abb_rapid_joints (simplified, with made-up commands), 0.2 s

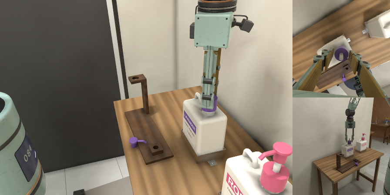R joints 6 34 116 0 29 -149, 700 -68 227, 0 0 -100, -59 -80 0, 55. Torso joints 155. Camera 408 -598 578, 16 84 -51, 97 -23 -7
MoveAbsJ [5.7,34.4,116.3,-0.3,29.3,-149.0], v10, fine, tool0;
g_MoveTo 55.2;
Set_torso [154.5];

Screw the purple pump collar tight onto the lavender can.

MoveAbsJ [5.7,34.4,116.3,-0.3,29.3,-152.0], v10, fine, tool0;
